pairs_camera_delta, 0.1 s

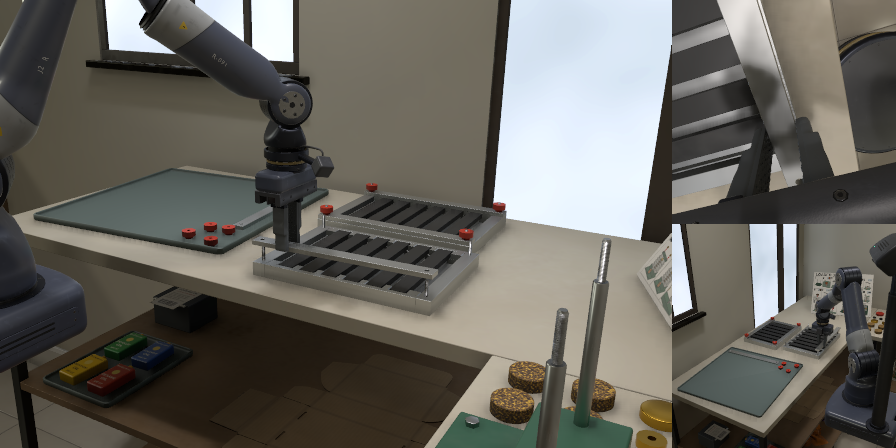R -78 27 1130, -1 95 30, -48 26 -84, 24. Base. Camera 445, 1 -95 -31

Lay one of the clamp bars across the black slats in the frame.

position x=+1 y=+2 z=+3 rotation rx=-0.1 ry=+0.1 rz=-0.2 grip=-23
